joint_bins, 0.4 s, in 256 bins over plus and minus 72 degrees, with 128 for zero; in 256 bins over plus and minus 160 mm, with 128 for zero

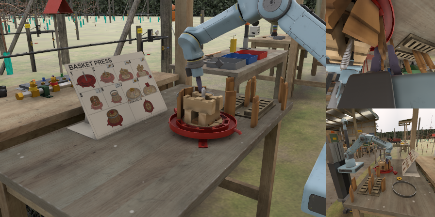R joints 18 49 20 71 -49 87 -54, 651 -100 950, -17 -12 -98, 59 -81 0, 15. Torso joints 505. Base. Camera 93 908 1256, 56 -76 -32, -81 -59 -1

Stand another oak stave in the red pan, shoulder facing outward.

128 126 128 128 128 130 126 53 128 128 128 128
